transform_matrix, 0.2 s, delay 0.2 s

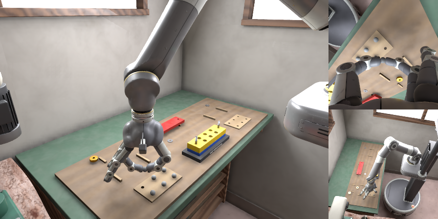R 439 380 75, 1 0 -100, 67 75 1, 8, tips 0 -18 157, 30 105 172, 0 14 159, -30 107 171. Base. Camera -1 708 516, 67 -62 -40, -68 -73 0
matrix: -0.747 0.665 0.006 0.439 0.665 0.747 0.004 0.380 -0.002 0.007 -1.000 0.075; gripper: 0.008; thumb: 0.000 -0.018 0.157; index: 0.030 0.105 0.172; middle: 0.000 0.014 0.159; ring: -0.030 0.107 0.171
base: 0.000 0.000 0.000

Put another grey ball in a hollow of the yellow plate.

matrix: -0.746 0.667 0.000 0.445 0.667 0.746 0.000 0.292 0.000 0.000 -1.000 0.119; gripper: 0.000; thumb: 0.000 -0.008 0.152; index: 0.030 0.097 0.175; middle: 0.000 -0.003 0.150; ring: -0.030 0.108 0.170
